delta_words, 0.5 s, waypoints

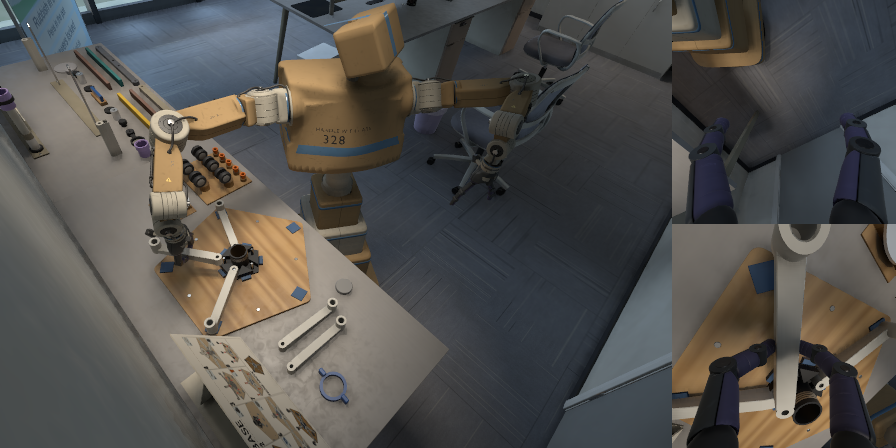R -381 975 661, -5 97 23, 15 -22 96, 19, tips 0 -16 145, 0 20 145. L 562 883 890, 0 100 0, 97 0 25, 126, tips 0 75 146, 0 -74 147. Base. Camera 1067, 7 76 64, 100 -9 0

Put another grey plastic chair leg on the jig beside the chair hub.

R right 6 down 18 away 11 tipaway 2 ccw 16 tipright 5 close 15t500533480i500453468 L right 0 tipaway 0i500500500 B500500500
